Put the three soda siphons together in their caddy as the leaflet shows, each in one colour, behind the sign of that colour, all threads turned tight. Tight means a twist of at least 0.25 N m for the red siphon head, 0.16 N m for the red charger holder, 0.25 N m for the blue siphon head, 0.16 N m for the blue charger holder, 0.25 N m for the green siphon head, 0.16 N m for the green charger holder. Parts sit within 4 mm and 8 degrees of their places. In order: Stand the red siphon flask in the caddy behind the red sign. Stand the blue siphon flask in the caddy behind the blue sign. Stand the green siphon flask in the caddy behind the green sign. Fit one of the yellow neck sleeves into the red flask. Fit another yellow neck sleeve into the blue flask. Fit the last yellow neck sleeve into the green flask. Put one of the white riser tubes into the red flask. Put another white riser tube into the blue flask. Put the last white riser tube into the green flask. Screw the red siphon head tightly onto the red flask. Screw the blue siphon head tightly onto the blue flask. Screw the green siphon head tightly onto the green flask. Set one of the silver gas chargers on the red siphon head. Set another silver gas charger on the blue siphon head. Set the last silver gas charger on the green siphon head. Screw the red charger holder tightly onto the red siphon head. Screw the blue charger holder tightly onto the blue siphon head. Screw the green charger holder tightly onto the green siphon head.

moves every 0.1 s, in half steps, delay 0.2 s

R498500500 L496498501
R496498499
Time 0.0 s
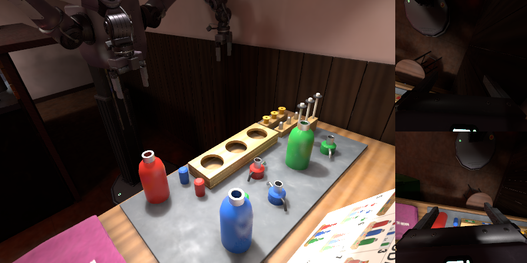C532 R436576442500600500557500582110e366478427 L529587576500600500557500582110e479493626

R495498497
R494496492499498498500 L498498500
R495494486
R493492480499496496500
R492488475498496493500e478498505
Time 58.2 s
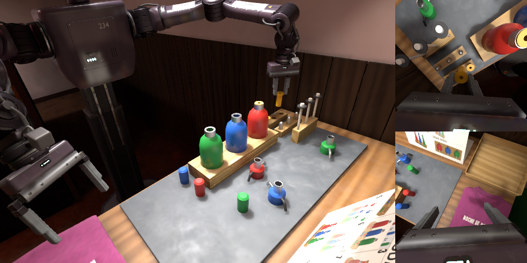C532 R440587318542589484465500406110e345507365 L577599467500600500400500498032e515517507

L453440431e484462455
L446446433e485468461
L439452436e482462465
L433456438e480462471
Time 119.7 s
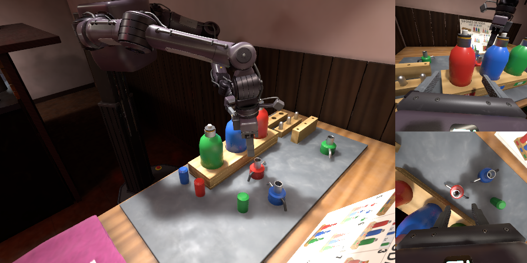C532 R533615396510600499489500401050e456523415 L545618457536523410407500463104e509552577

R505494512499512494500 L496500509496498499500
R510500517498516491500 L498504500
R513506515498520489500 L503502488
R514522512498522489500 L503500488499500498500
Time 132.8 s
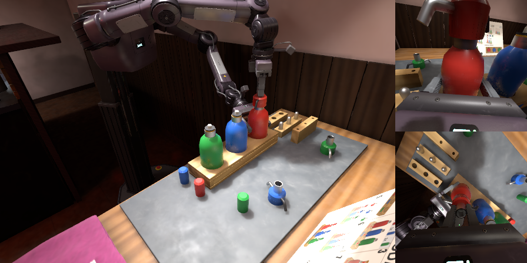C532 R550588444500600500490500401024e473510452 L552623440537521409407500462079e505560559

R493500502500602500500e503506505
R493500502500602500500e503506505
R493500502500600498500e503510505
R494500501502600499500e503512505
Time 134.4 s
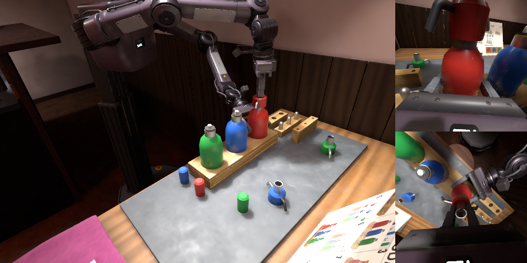C532 R550589444500600500516500599024e473511452 L552623440537521409407500462079e505560559

R493500502500560498512e505520512
R494500501500532498500
R494500501500510498500
hold
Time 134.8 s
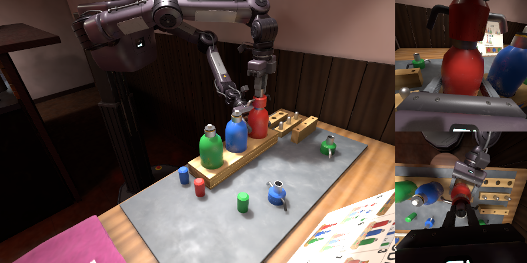C532 R550589445500600500571500571024e473513454 L552623440537521409407500462079e505560559

hold
hold
R491498502500492500500
R489498502500456500500
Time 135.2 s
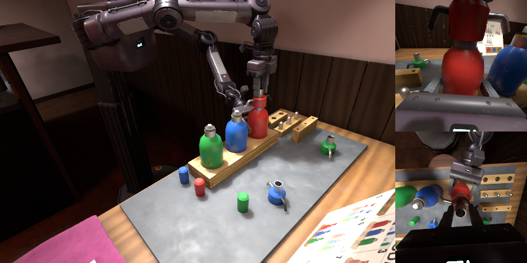C532 R551589444500600500574500567036e474513454 L552623440537521410407500462079e505560559

R491498502500416500500
R492498500500400500500
R492500500500396500500
R492498500500396500500e498494500
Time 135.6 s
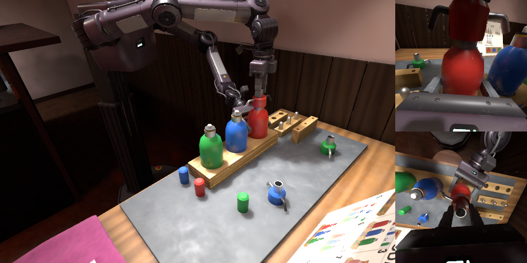C532 R551589445500600500547500588036e473510452 L552623440537521409407500462079e505560559

R492498500500396498500e501506502
R493500502500396498500e504512507
R496498501500396500500e506512510
R494498501498396500500e505510512
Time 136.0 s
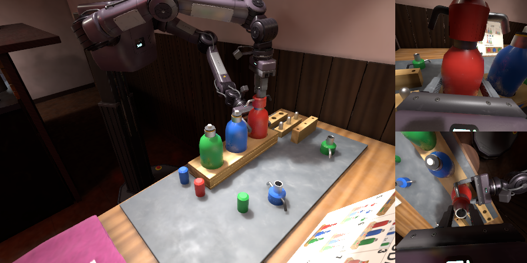C532 R550589444500600500469500595036e471507450 L552623440537521410407500462079e505561559

R493498502498396500500e504508509
R493500502500396500500e504512507
R494498501500396500500e504512507
R494498501500396500500e504510507
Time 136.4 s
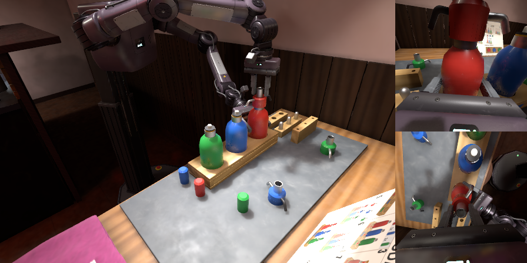C532 R550589445500600500410500544036e471506451 L552623440537521409407500462079e505560559

R494498501500396500500e504510507
R494500501500396500500e505512505
R494500501500396498500e505512505
R496498501500396498500e504510507
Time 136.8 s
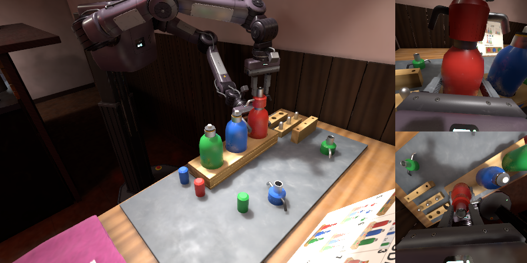C532 R550589444500600500406500466036e471506451 L552623440537521409407500462079e505560559

R494498501498396500500e504508509
R493498502498396500500e504510507
R493498502500396500500e506516508
R494500501500396500500e506514510
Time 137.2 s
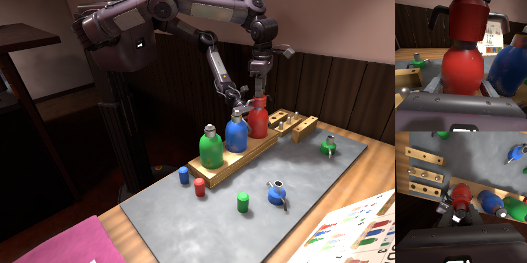C532 R550589444500600500459500409036e471506450 L552623440537521410407500462079e505560559

R494500501500396500500e504510507
R494498501500394500500e504510507
R494498501500394500500e504510507
R494498501500396500500e504512507
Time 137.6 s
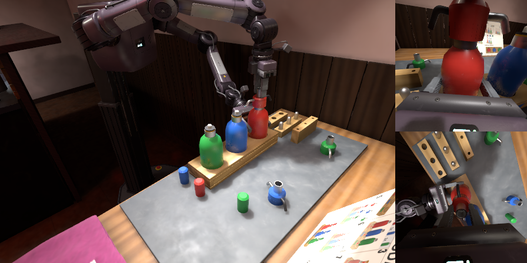C532 R550589445500600500537500407036e471506451 L552623440537521409407500462079e505560559

R494498501500396500500e504510507
R494498501500396500500e502504507
R494500501500400500500
R494500501500416500500
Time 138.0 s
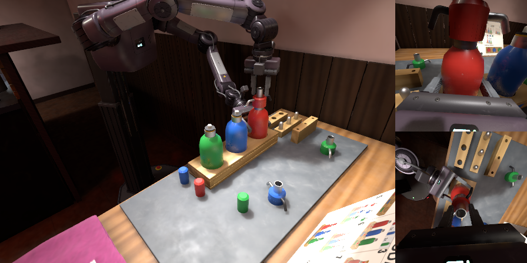C532 R550589445500600500593500463036e471506450 L552623440537521409407500462079e505560559

R493498502500438500500
R494498501500466500500
hold
hold
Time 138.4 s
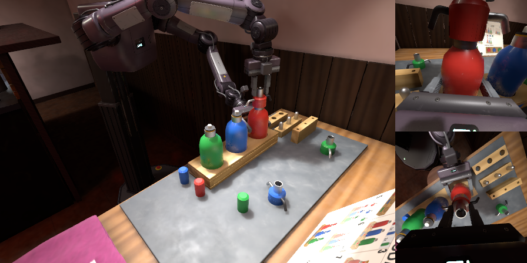C532 R550589445500600500596500526036e471505451 L552623440537521410407500462079e505560559

R495500503500500498476
hold
R494498501
hold
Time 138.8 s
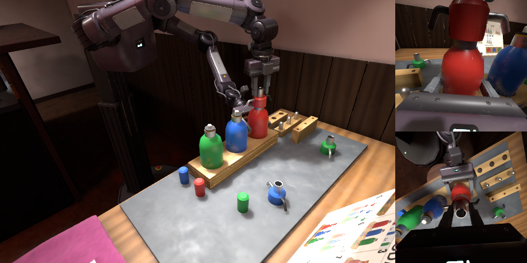C532 R550589445500600500595500531036e471505450 L552623440537521409407500462079e505560559

hold
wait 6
R496496499
hold
hold
